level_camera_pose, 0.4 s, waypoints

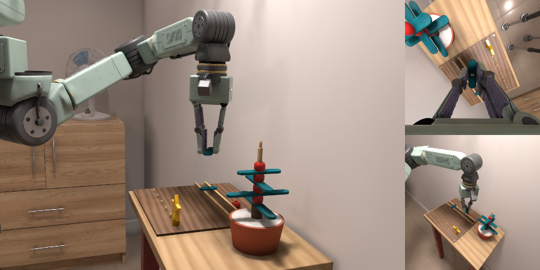R 20 177 852, 0 100 0, -98 0 21, 18. Base. Camera 353, 0 18 98, 100 -3 0
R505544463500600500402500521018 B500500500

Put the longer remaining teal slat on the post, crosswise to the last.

R524529440500600500401500484010
